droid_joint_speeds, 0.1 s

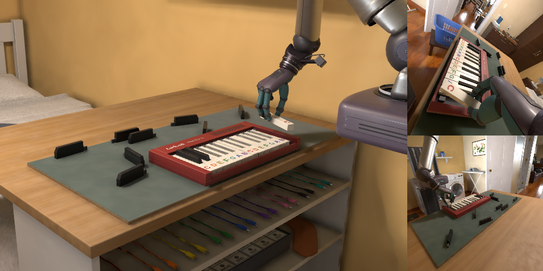R joints -7 47 -36 111 -104 -66 30, 450 -38 93, 1 0 -100, 31 95 0, 18, tips 15 30 124, 24 63 126, 7 63 125, -10 42 56, -22 42 51. Torso joints 727. Base. Camera -355 1107 496, 65 -69 -32, -72 -69 3

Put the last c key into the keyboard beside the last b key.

[-0.03, 0.12, 0.07, -0.18, -0.23, -0.11, -0.20, 0.97, 0.000, 0.000, 0.000, 0.000, 0.000, 0.000, 0.000, 0.000, 0.000, 0.000, 0.000, 0.000, 0.000, 0.000, 0.000, 0.000, 0.000, 0.000, 0.00]
